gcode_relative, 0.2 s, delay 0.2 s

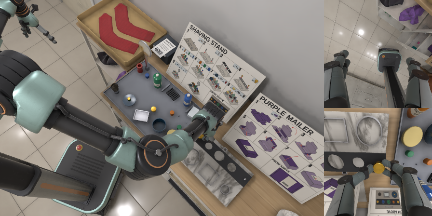R 291 -649 100, 0 0 -100, 38 92 0, 17, tips 0 -18 145, 12 16 146, -12 17 146. L 491 230 189, 0 0 -100, 0 -100 0, 126, tips 0 75 145, 12 -74 147, -12 -74 147. Base. Camera -39 -587 1032, 39 14 -91, 33 -95 0

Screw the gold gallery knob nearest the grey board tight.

T1 G91 G1 X-0.8 Y1.3 Z0.0 A0.3 B-0.4 C-24.3 S2.2
